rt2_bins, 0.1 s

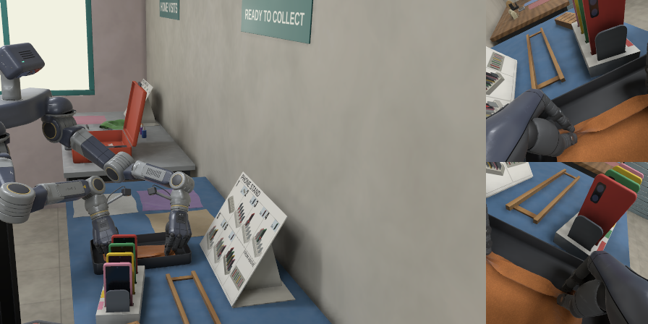R 485 -164 26, 18 24 -96, 51 -85 -12, 0, tips 15 38 125, 17 51 126, 6 45 63, -10 43 56, -22 42 51. L 622 -87 25, -27 -9 -96, -51 86 6, 0, tips 15 -37 125, 17 -51 126, 7 -45 62, -10 -43 56, -22 -41 51. Base. Camera 1176 -1644 820, -19 94 -28, 98 21 4

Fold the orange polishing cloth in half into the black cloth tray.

0 128 128 130 126 126 128 255 128 128 128 128 128 128 128 128 128 128 128 128 128 128 128 128 128 131 130 129 128 255 128 128 128 128 128 128 128 128 128 128 128 128 128 128 128 128 128 128
